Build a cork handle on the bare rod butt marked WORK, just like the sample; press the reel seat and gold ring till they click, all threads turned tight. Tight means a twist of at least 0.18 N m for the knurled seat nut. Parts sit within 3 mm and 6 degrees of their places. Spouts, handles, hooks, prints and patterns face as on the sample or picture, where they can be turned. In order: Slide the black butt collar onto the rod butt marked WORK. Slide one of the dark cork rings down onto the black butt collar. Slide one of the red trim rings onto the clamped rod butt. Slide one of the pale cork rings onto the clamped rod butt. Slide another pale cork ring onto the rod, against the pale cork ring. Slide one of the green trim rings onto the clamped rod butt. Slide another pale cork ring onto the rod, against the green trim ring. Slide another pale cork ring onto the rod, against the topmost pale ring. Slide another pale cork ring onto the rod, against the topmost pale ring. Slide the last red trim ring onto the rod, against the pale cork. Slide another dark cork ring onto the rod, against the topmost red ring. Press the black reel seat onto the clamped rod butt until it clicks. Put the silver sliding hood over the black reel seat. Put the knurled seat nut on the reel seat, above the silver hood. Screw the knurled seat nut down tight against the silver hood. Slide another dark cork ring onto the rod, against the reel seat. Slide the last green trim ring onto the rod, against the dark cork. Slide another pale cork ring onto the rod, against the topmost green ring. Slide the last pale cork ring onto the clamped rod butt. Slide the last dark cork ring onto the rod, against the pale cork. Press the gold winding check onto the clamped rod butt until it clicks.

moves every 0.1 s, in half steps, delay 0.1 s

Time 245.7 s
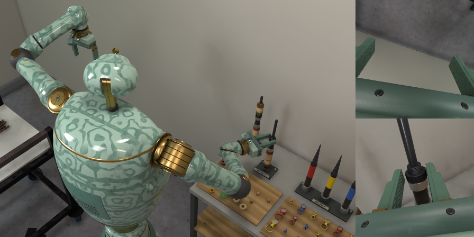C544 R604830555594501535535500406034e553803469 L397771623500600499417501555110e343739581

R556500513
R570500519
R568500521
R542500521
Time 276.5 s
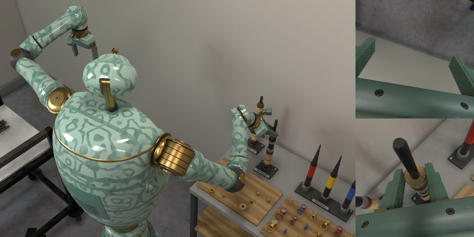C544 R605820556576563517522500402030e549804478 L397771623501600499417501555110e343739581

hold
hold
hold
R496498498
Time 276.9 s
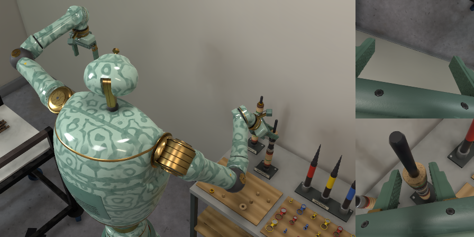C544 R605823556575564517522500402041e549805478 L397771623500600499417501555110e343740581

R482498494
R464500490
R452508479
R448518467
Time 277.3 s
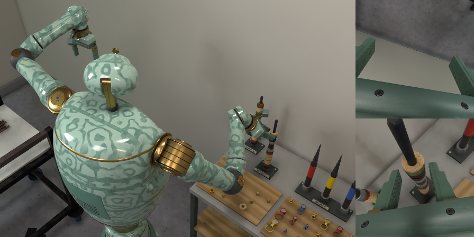C544 R598823554575564517522500402041e546808476 L397771623500600499417501555110e343739581

R453538453
R463556439
R469564430
R471566430
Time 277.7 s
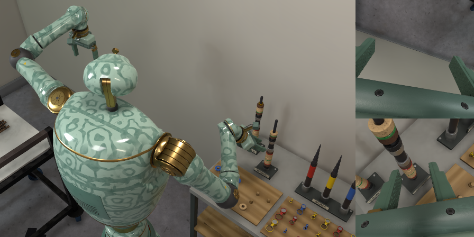C544 R589834542575564517522500402041e542813461 L397771623500600499417501555110e343739581

R471566430
R469566430
R469566430
R469566430
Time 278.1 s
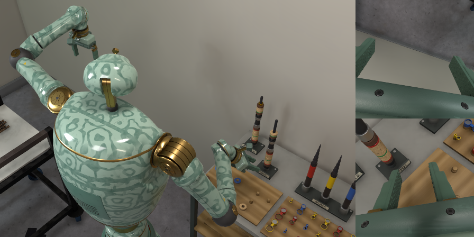C544 R583849527575564517522500402041e539814445 L397771623500600499417501555110e343739581

R469566430
R469566430
R471566430
R469566432
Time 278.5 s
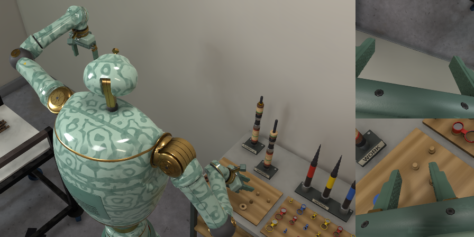C544 R576864512575564517522500402041e535812432 L397771623500600499417501555110e343739581

R475554442
R481540456
R490522474
R496508490
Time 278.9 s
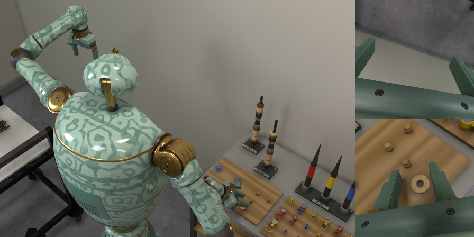C544 R572873502575564517522500402041e533810426 L397771623500600499417501555110e343739581

hold
R500500500
hold
R498512502
R498526504
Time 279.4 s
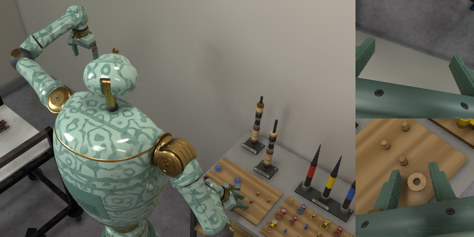C544 R572874502575564517522500402041e533811426 L397771623500600499417501555110e343739581

R498532504
R498532502
R500522500
hold
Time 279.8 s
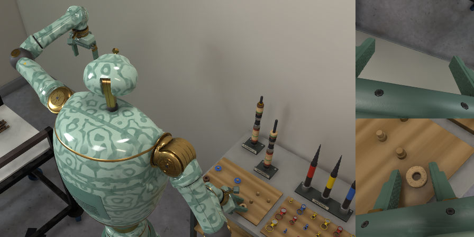C544 R572881503575564517522500402041e532813429 L397771623500600499417501555110e343739581

hold
R498500500500500500480
hold
hold
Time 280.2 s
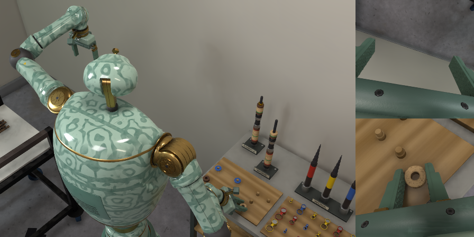C544 R572881503575564517522500402030e532813429 L397771623500600499417501555110e343739581

hold
R500498498
R500480500
R502452502e516486486
R510428512
R520410528
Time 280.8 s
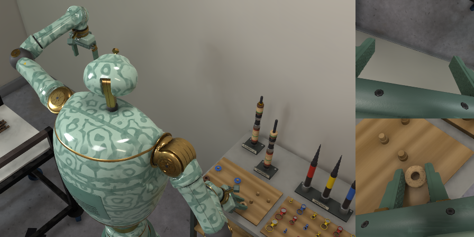C544 R572874503575564517522500402030e534810427 L397771623500600499417501555110e343740581

R529404542
R531406550
R533410554
R535412554
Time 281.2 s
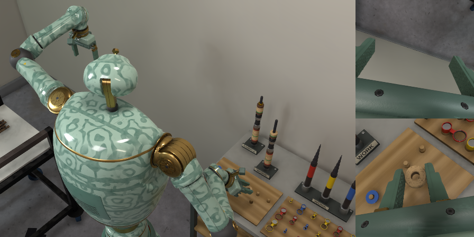C544 R577853512575564517522500402030e538811432 L397771623500600499417501555110e343740581

R535412554
R535410556
R535410556
R535410554
